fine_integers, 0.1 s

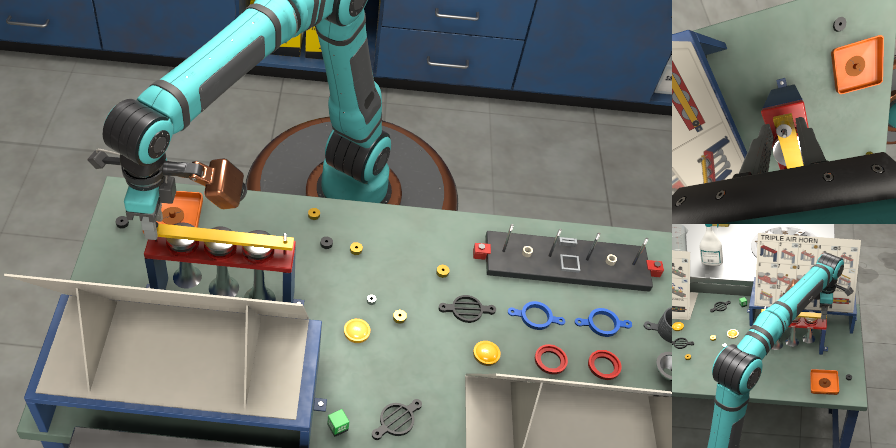R 649 -401 207, 0 0 -100, -100 10 0, 31. Camera 1609 -147 1374, -64 4 -77, 0 100 5
64882,-40060,20675,21104,-23225,4,3081

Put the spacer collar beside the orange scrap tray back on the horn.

64862,-39857,21209,21108,-23221,9,3081
